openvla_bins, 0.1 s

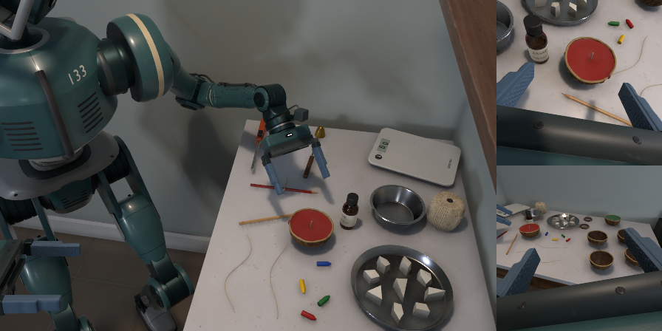R -278 163 705, 99 4 13, 10 45 -89, 110. L 124 36 1070, 35 93 -12, -90 30 -32, 110. Camera 849, 0 -74 -67

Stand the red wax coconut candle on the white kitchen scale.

128 128 128 128 128 128 255 127 134 127 128 128 128 255
